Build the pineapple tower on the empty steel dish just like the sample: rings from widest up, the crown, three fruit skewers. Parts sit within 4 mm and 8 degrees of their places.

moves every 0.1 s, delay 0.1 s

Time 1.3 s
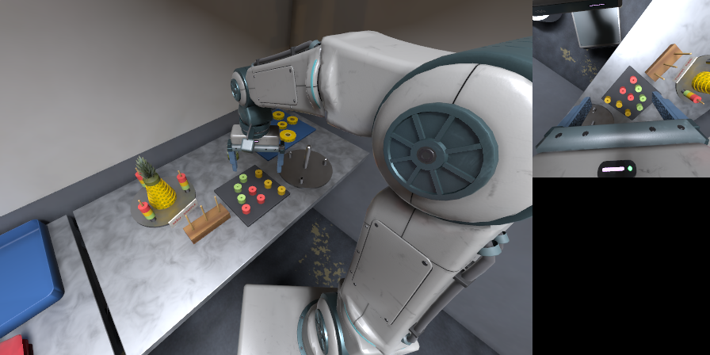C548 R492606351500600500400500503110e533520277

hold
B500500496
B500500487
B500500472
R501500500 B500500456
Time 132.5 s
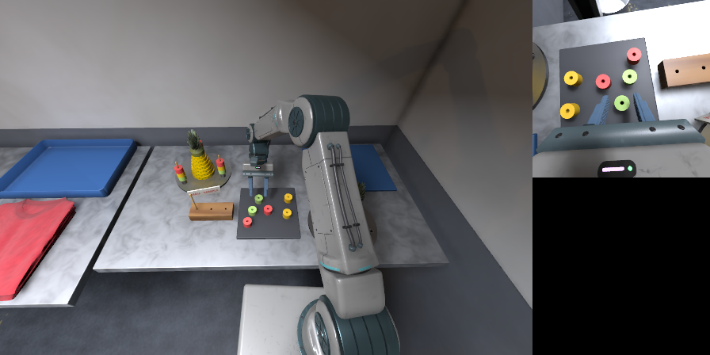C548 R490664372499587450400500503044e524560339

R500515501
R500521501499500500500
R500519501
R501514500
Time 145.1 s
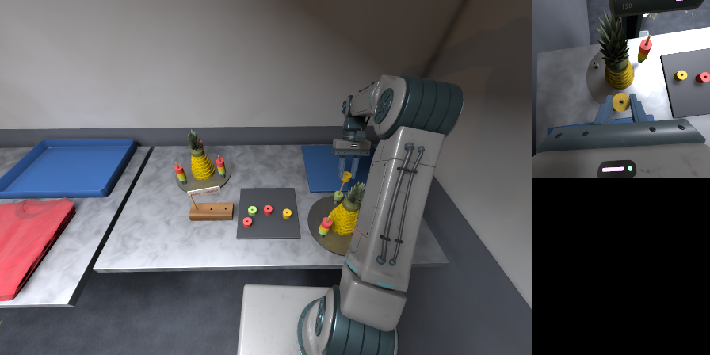C548 R568639373498586450400500503029e558546325

hold
hold
R500505500
R500509500
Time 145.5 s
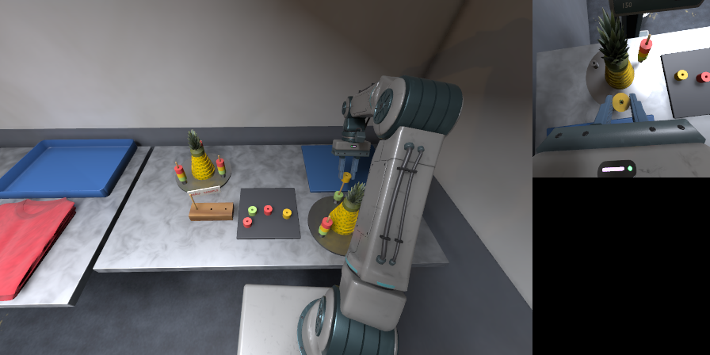C548 R568640373498587450400500503029e558546326

R500514500
R500516500
R500525500
R500532500
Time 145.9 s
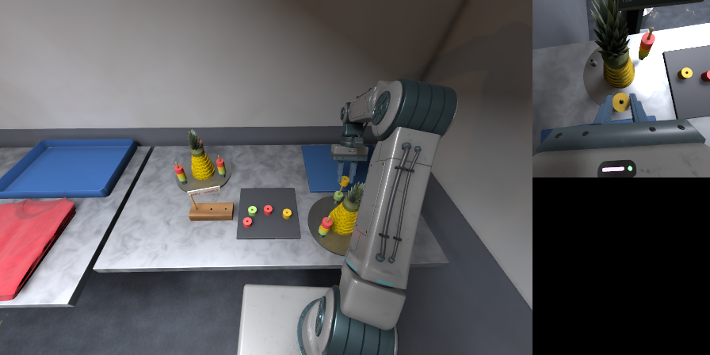C548 R568646373498586450400500503029e559548327

R500535500
R500531500
R500522500
R500514500
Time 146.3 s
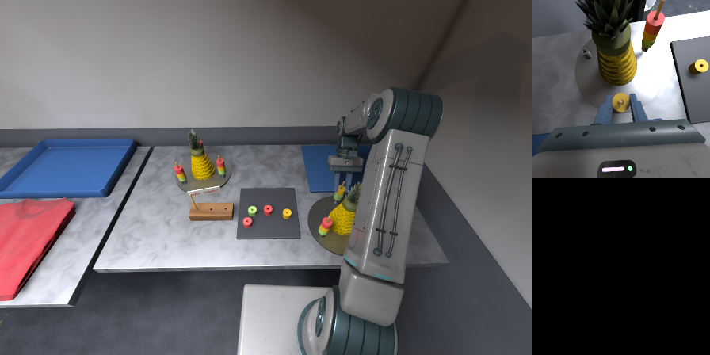C548 R568659373498586450400500503029e560554332

hold
R500502500
hold
hold
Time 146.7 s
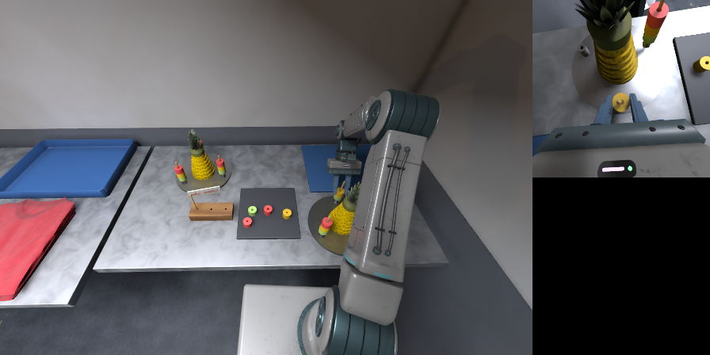C548 R568662373498587450400500503029e560556334

R500500500500499500514
hold
R500500500500500500500
hold
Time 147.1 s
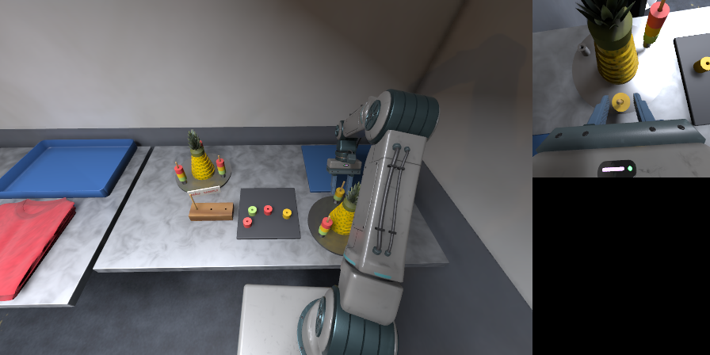C548 R568662373499587450400500502043e560556334

R500499501
R500492503
R499482506
R499465506
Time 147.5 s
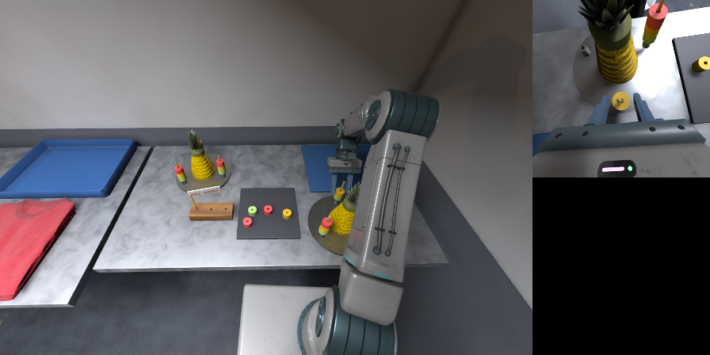C548 R568660374498586450400500503043e560555334

R496453504
R488450499
R477457495
R463473492
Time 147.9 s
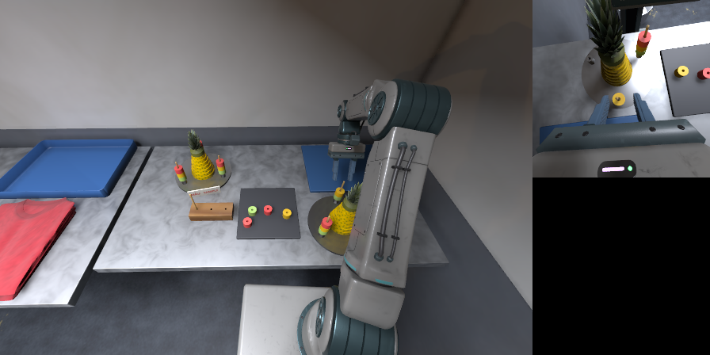C548 R565642375498587450400500503043e557549328

R453489490
R447504488
R445513488
R445519488
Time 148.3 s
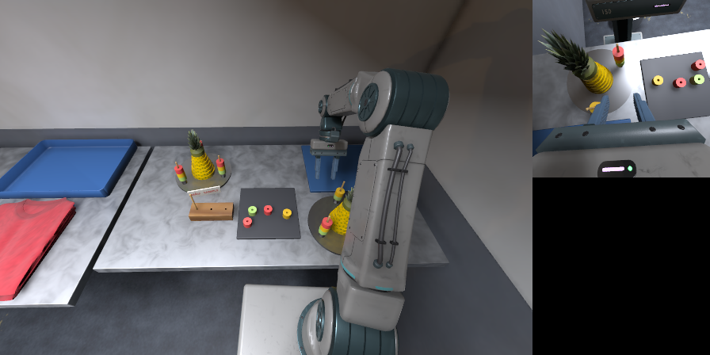C548 R546639370499587450400500503043e550543324

R446521488
R446521488
R446520488
R446520489e482507507
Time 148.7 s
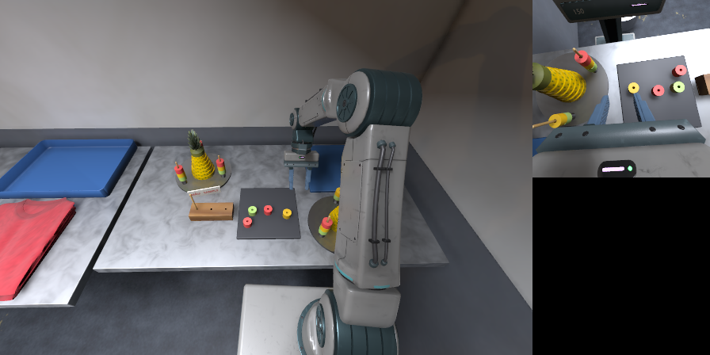C548 R521648365499586450400500503043e539544326

R448522489
R454525490
R462528491
R477526495
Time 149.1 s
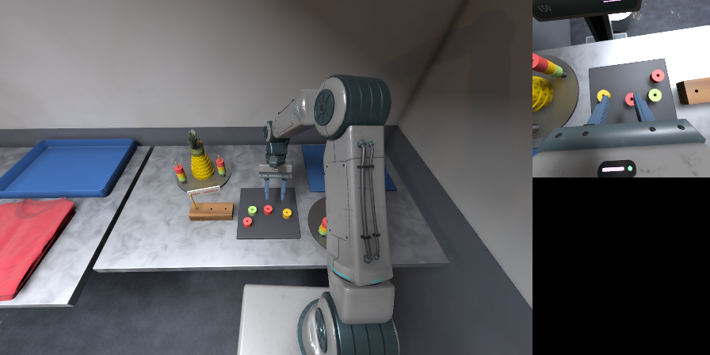C548 R504656361499586450400500503043e533546329

R491521498
R499513500501500500500
R500508500
hold
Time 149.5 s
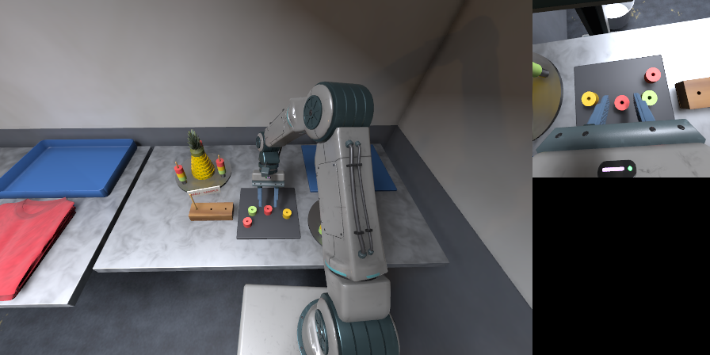C548 R499664360499586450400500503043e530551333

hold
hold
hold
R501507500
R501515500
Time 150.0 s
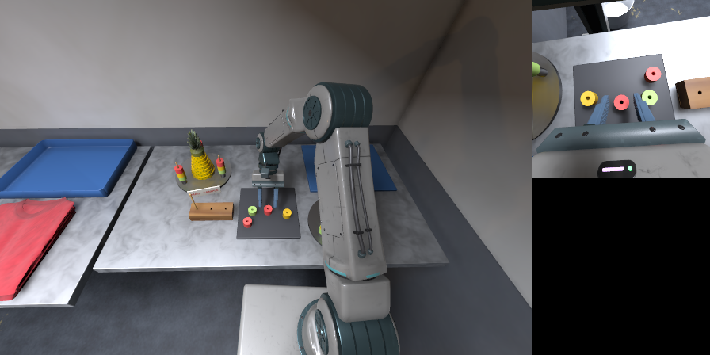C548 R499664360499587450400500503043e530551333

R501521500
R500520501
R500514500
R500507500
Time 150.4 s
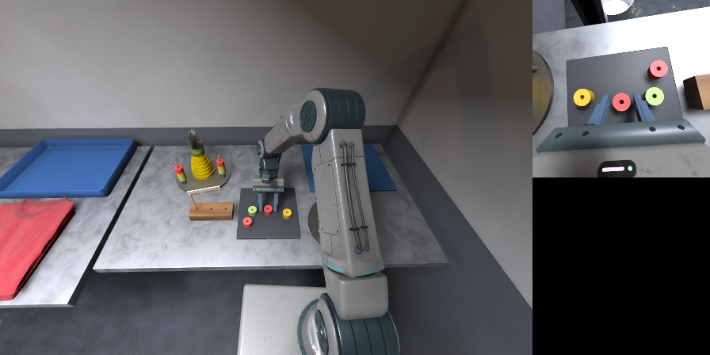C548 R500672360499587450400500503043e529555336

R500502500
hold
R500500500500500500481
hold
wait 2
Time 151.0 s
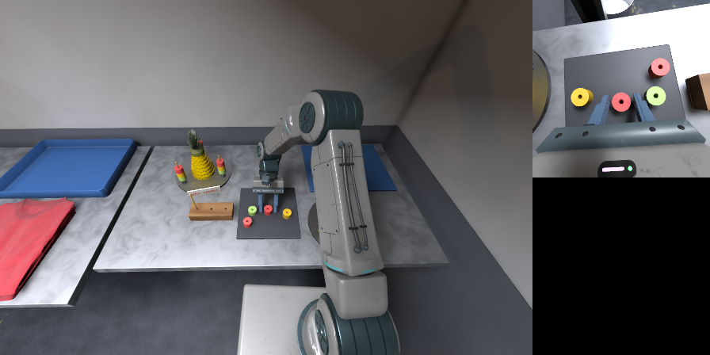C548 R500673360499587450400500503043e529556337

hold
hold
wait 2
R501493500500500500490
R504485500
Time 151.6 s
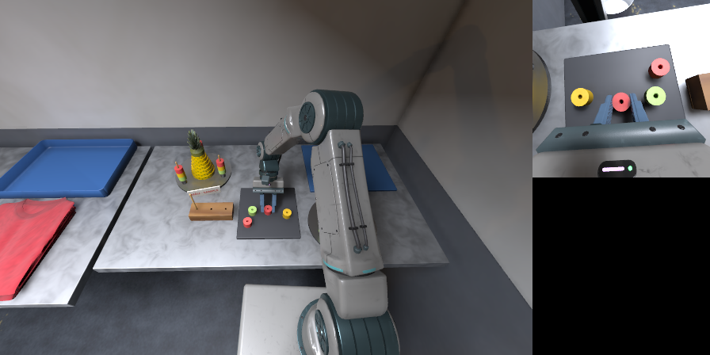C548 R500673360499587450400500503030e529556337

R516477502
R530473505
R543471508
R549471509
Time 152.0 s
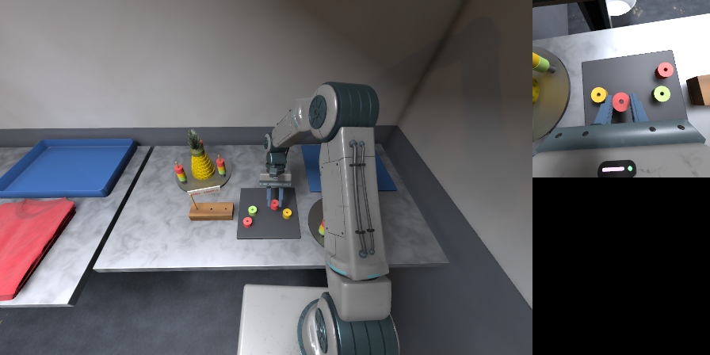C548 R508664361499587450400500503029e532551333

R552472509
R552472510
R552472509
R551473509
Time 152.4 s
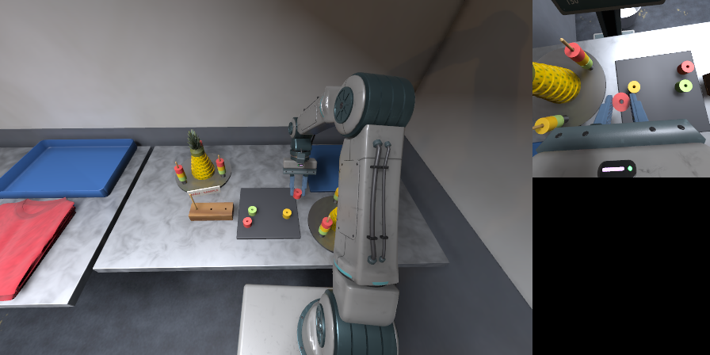C548 R528652366498587450400500503029e541546328

R552473509
R552473509
R552472510
R550474509
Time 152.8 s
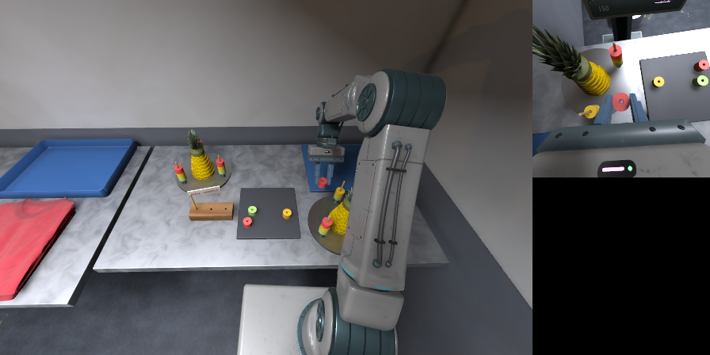C548 R550641369499587450400500503029e549543324

R544482508
R537491506
R523502504e513507504
R510510502
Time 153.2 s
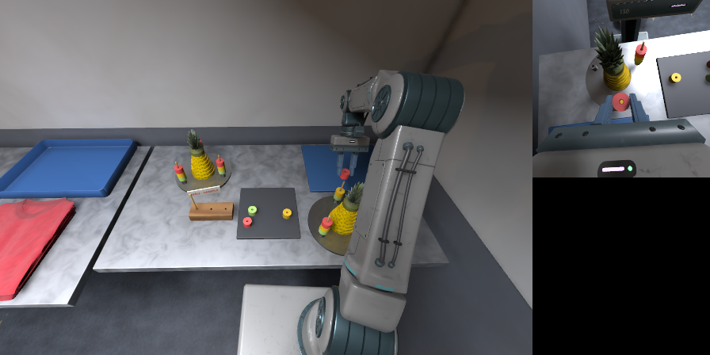C548 R567635373499587450400500503029e555544323

R502512501500500500500
R500509500
R500506500
R500505500
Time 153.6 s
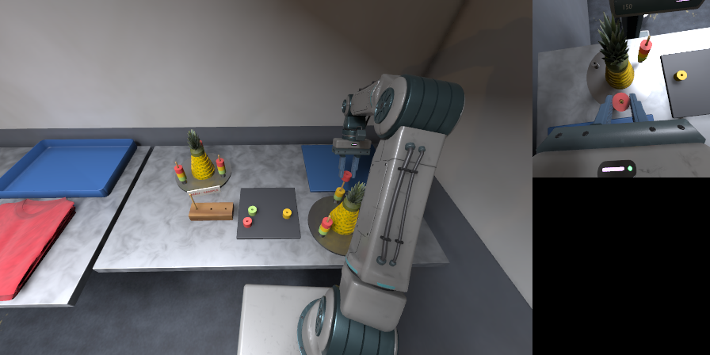C548 R568639373499587450400500503029e558546325

hold
hold
hold
R500505500
R500510500
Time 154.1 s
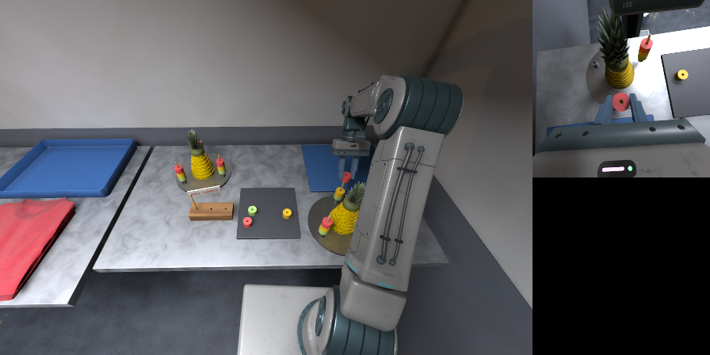C548 R568640373499587450400500503029e558546325

R500516500
R500519500
R501526500
R501530500
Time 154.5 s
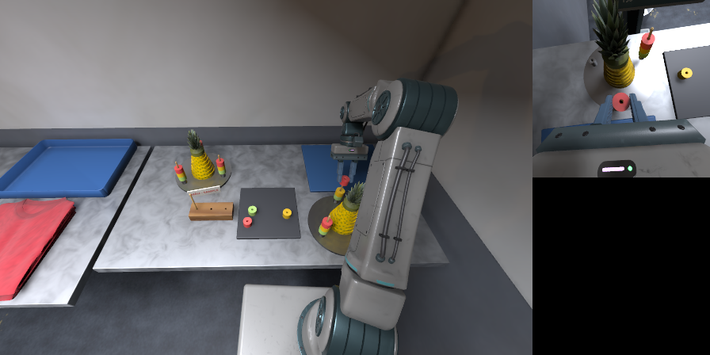C548 R568645373499587450400500503029e558548328

R500526500
R499517500
R500507500
hold
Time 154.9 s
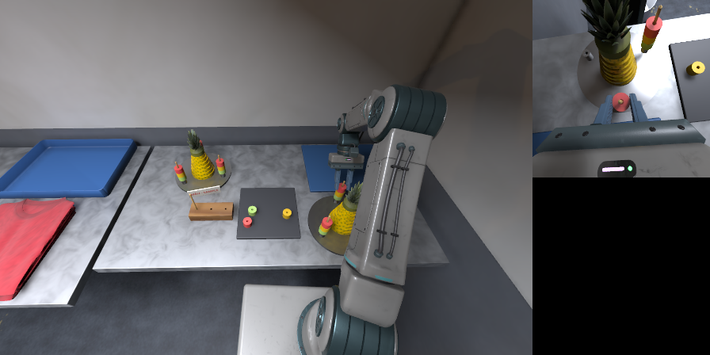C548 R568655373499587450400500503029e559552331

hold
hold
R500501500500500500514
hold
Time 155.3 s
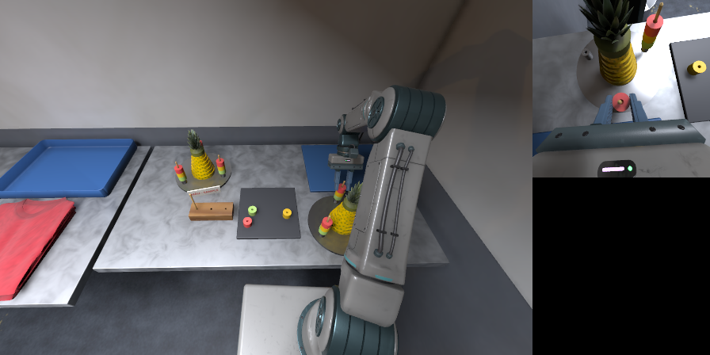C548 R568656373498587450400500503029e560553331

hold
hold
R500495502
R500487505
R498475507
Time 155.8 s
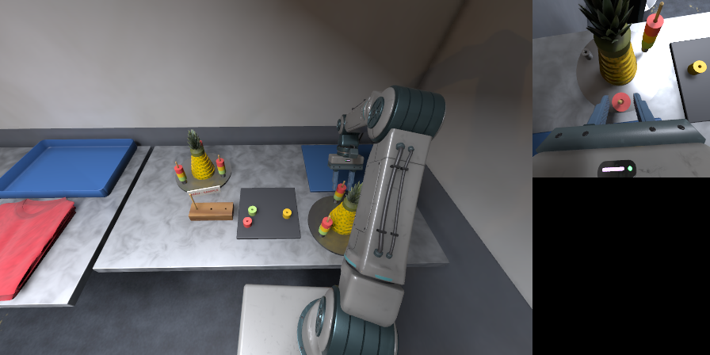C548 R568656373498587450400500503043e560553331

R496461505
R487455502501502500500
R474460498502503500500
R459473495503505500487
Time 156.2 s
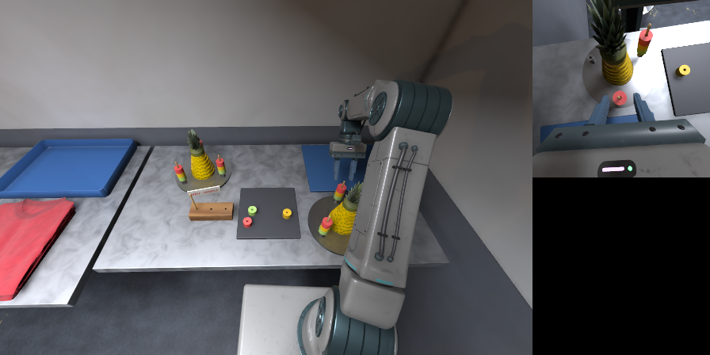C548 R566642375498587451400500504043e557548327

R448485494504506499500
R443493493504506499500
R441498493504506500500
R441500493505506500500
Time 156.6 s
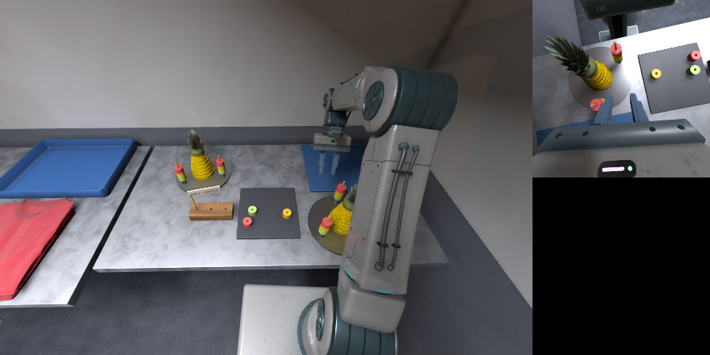C548 R547634373496589456401501511030e549540321

R441500493505507500500
R441499493505507499500
R442499494505507499500
R442499494505506499500
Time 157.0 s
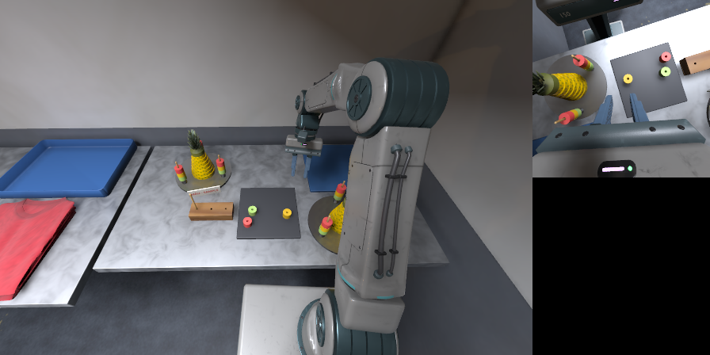C548 R523634370493592462402500520030e540536316

R441499493505506500500
R441500493504506499500
R442500493504507499500
R442500494505507499500
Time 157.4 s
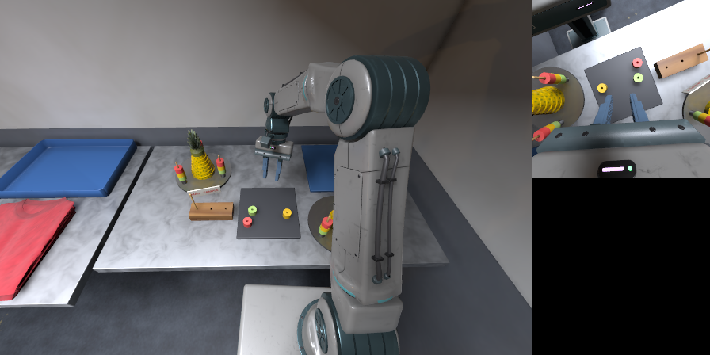C548 R499634367491595469404500529030e532534313

R442499494505506499500
R442499494505506499500
R442499494505506499500
R442500493505506498500
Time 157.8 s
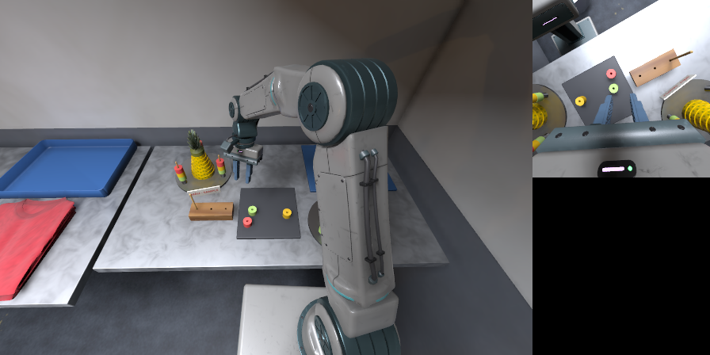C548 R475633364491597476407500537030e522535312

R442499493504506498500
R441500494504507498500
R442500494504507499500
R447504494504506499500
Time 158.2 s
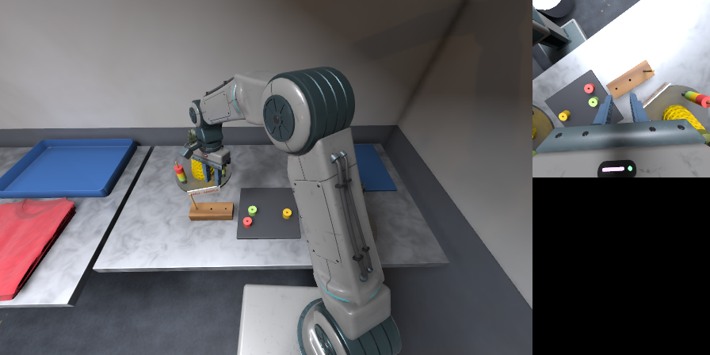C548 R448633361492598483412501547030e507540313

R455510495504505499500
R469516497503503499500
R484517498e489510506
R495515499501501500500e497506506
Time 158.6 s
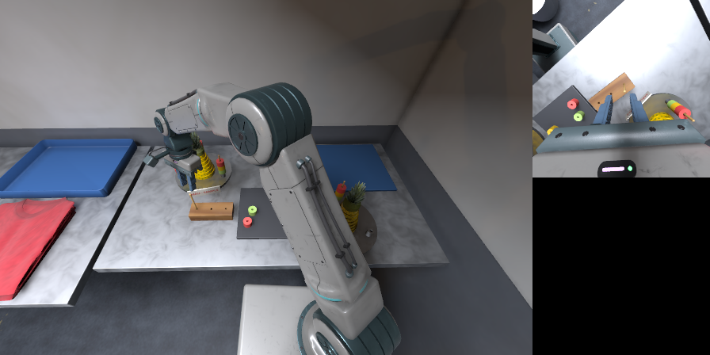C548 R432638359493599488415500552030e498545314

R500510500e499503504
R500505500
hold
hold
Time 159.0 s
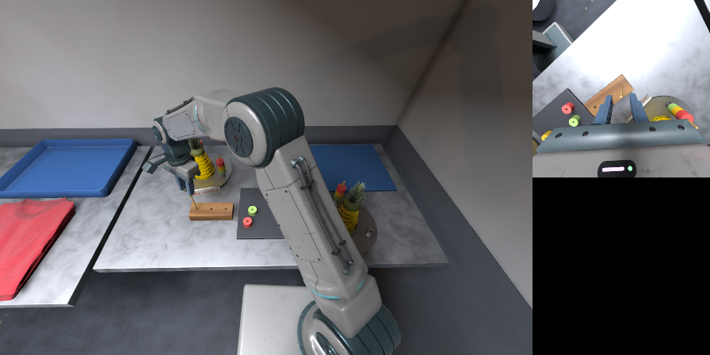C548 R431642359493599488415500553030e498546315

hold
hold
R501506500
R502512501
R502519501
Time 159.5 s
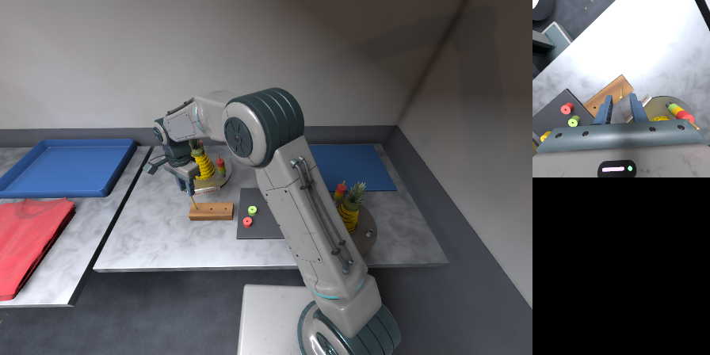C548 R432643359493599489415500553030e498546315

R502521501
R501519500
R500515500
R500509500
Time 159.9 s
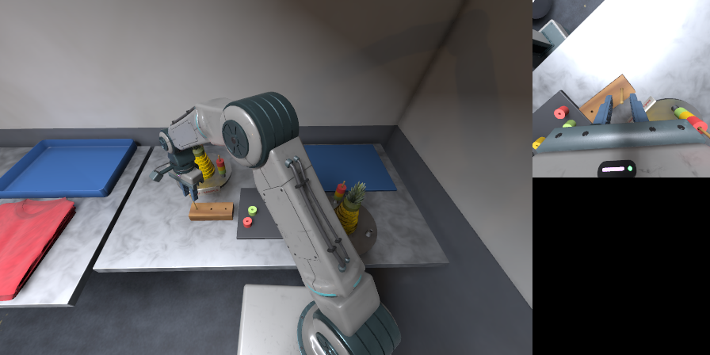C548 R432651359493599488415500553030e496549317

R500505500
hold
hold
R500499500500500500470
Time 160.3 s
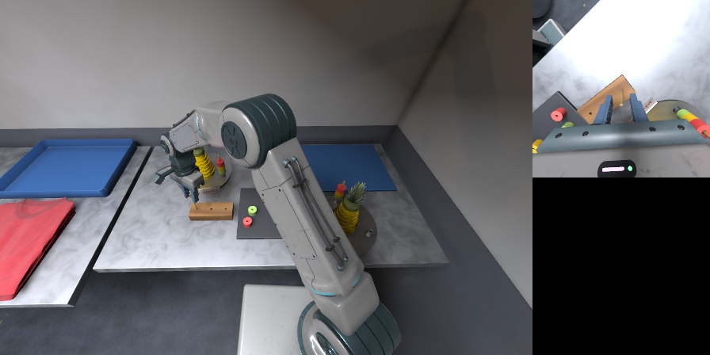C548 R432653359493599488415500553030e496550318

hold
R500500500
hold
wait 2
R500492500
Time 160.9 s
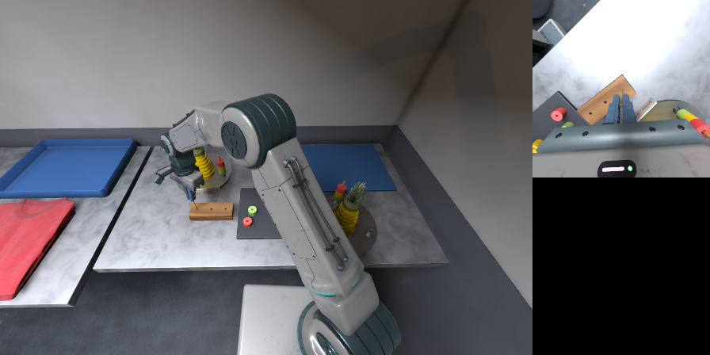C548 R432653359493599488415500553005e496550318

R500483500
R500473499
R502468498
R509466494499501500500
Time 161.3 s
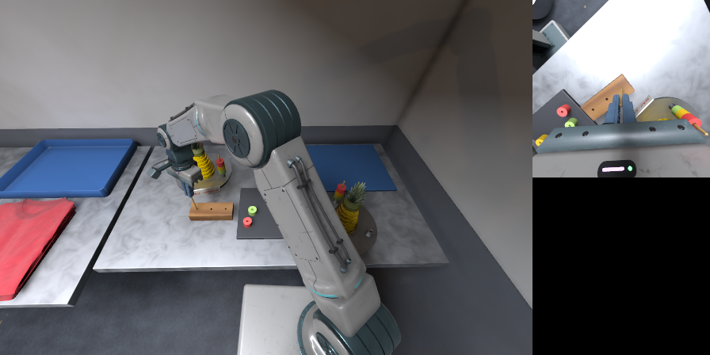C548 R432645359493599489415500553005e497547316

R518468489499502500500
R532477482500503500500
R542486475500504500500
R549492471500505500500
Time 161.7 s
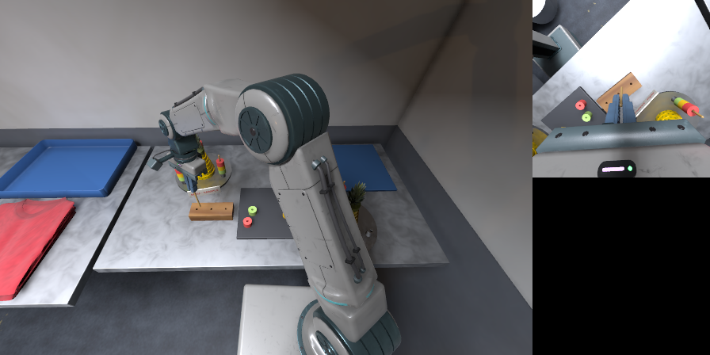C548 R441634354492599489417500555005e504539309

R551494472500505500500
R551495473499505499500
R552495474499505499500
R553495476499505499500
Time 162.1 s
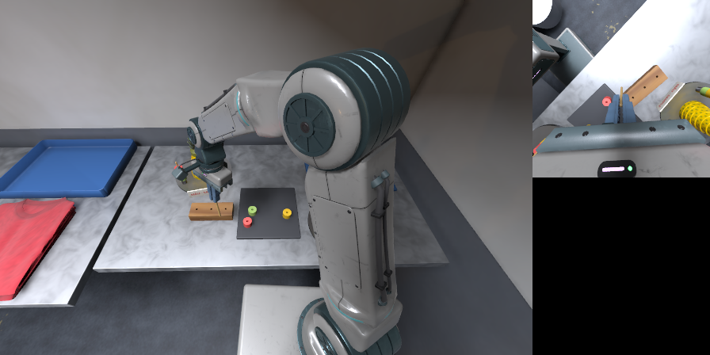C548 R461632343491599489421500561005e517528296

R554495478500505500500
R554495480500505500500
R555494481499506500500
R555494483499506499500
